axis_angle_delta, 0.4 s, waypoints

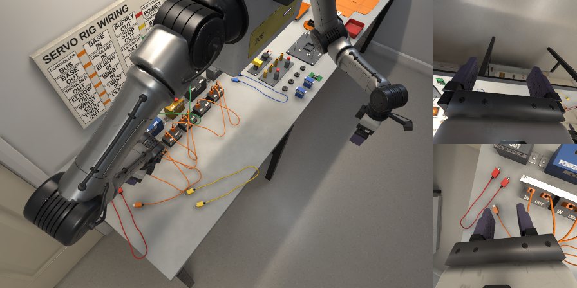R -121 -401 913, -34 -34 -88, -52 85 -12, 44. L 403 198 944, 0 0 -100, 0 -100 0, 94. Base. Camera 339 -540 1760, -32 40 -86, 79 61 0

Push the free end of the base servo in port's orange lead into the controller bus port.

right position: 3.5 -4.5 -2.6; rotation: -0.36 0.84 0.40 22.2
left position: 0.0 0.0 0.0
base: 0.0 0.0 0.0
